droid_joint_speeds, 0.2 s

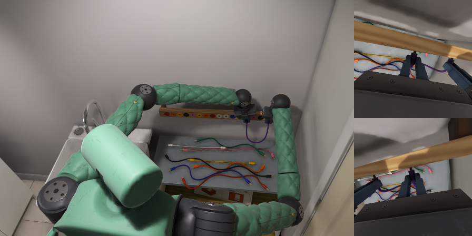R joints 32 32 -11 89 44 -98 9, 872 -442 277, 26 17 -95, 7 -99 -15, 14. L joints 89 -8 -112 61 -87 58 -105, 866 -325 278, 18 -15 -97, 6 -99 16, 14. Torso joints 923. Camera -262 -316 1534, 64 22 -73, 21 -97 -11

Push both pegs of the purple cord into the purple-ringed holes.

[0.09, -0.05, -0.03, -0.15, -0.01, 0.06, -0.06, 1.00, -0.05, -0.03, 0.03, -0.19, 0.03, 0.02, -0.16, 1.00, 0.000]
